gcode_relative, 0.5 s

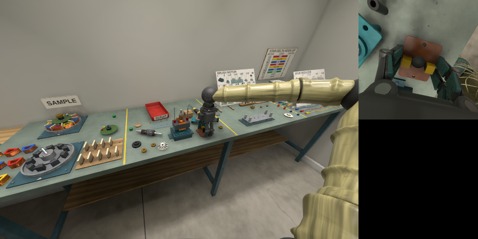R 653 -331 21, 0 0 -100, -100 -6 0, 71. Base. Head -15 33. Camera 136 -25 478, 81 -22 -54, -27 -96 0

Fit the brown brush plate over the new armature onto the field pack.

G91 G1 X-0.3 Y-0.1 Z22.6 A0.0 B0.0 C0.0 S61.6
